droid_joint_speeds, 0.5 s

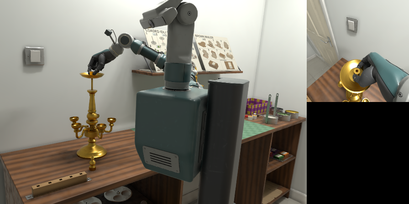R joints 112 62 -84 85 102 -69 42, 610 -253 412, 6 52 -85, 99 -10 1, 7, tips 15 32 123, 15 63 124, 6 45 62, -10 43 56, -22 41 51. Torso joints 678. Base. Camera -235 632 534, 48 -85 -21, -86 -50 5

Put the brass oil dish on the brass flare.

[-0.12, -0.07, 0.09, -0.22, 0.27, -0.07, -0.52, 1.00, 0.000, 0.000, 0.000, 0.000, 0.000, 0.000, 0.000, 0.000, 0.000, 0.000, 0.000, 0.000, 0.000, 0.000, 0.000, 0.000, 0.000, 0.000, 0.000]
